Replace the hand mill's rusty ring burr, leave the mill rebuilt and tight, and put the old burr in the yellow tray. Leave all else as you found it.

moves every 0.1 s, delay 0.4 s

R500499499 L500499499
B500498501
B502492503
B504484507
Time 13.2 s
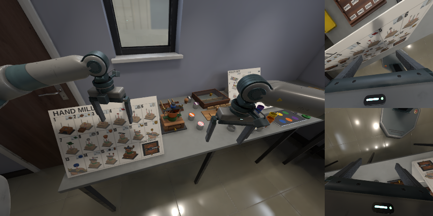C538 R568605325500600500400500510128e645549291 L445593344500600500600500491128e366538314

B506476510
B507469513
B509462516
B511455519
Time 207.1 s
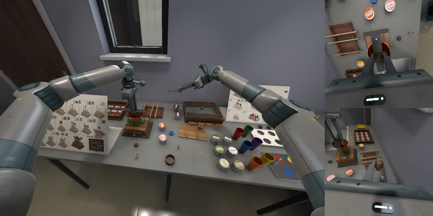C538 R529593427428557539547500588027e609563321 L453613388500600500488500401032e389552332

hold
hold
L501500498500500500520
hold
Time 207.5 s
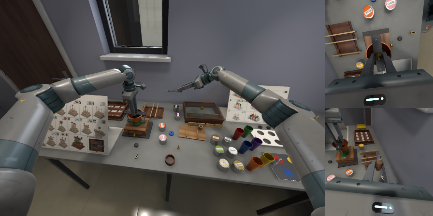C538 R529593427428557539547500588027e609563321 L453617388500600500488500401032e389554332

hold
L500499499
hold
hold
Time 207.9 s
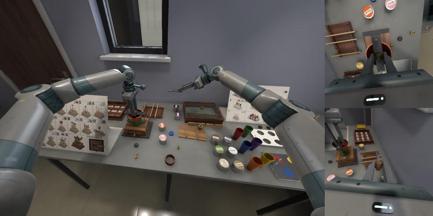C538 R529593427428557539547500588027e609563321 L453618388500600500488500401050e389554332

hold
L500486499
L500472499
L501457499
L501450495500499500500
L503453480500493500500
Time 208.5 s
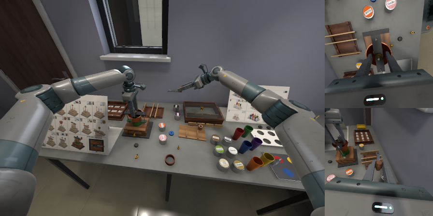C538 R529593427428557539547500588027e609563321 L453618388500600500488500401052e389554332

L505461462500487500497e490481493
L507474446500482500500e485485490
L508484437500479500500
L509493432499478500500
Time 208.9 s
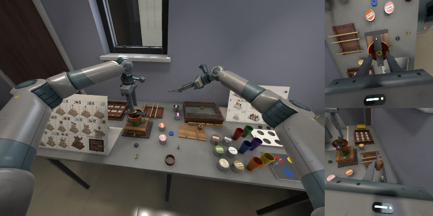C538 R529593427428557539547500588027e609563321 L453605387500600500489500401052e389549332

L509499431499478500494
L509508432499478500500
L509519435498479500497
L508532442498479500500e490511495
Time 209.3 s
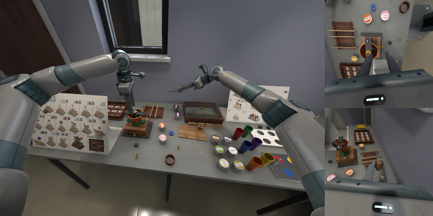C538 R529593427428557539547500588027e609563321 L456597371500600501509501400049e384544328

L507544449498479500500e492518497
L505554459499478499500
L504560467499478499500
L503563476499478499500
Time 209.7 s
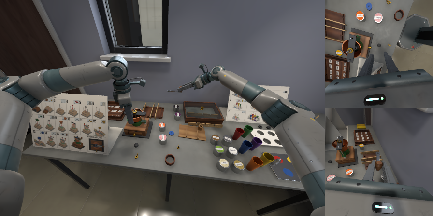C538 R529593427428557539547500588027e609563321 L459600350500600501532501405040e379544325

L503565481499479500500
L502566486500479500500
L502564490500480500500
L501557494500482499500
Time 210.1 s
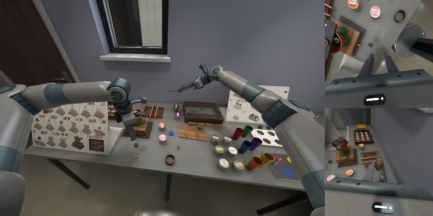C538 R529593427428557539547500588027e609563321 L460617338500600500554500416040e377551324

L501547496500485499500e502527497
L500532497501490500500e501518498
L500518498501495500500
hold
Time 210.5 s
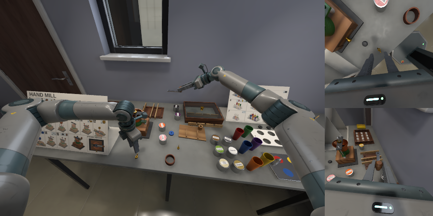C538 R529593427428557539547500588027e609563321 L461639334500600500572500431040e377564324

hold
hold
hold
L500511500500501500500
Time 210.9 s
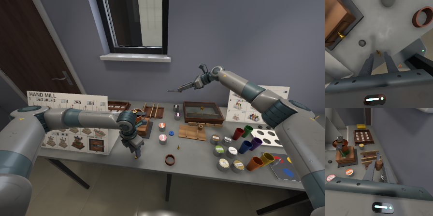C538 R529593427428557539547500588027e609563321 L461649333500600500580500439040e378571323

L500522500
L500526500
L500522500500501500500
L500514499
hold
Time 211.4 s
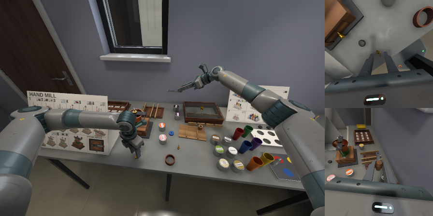C538 R529593427428557539547500588027e609563321 L461650333500600500580500439040e377572323

hold
hold
L500499499500500500460
hold
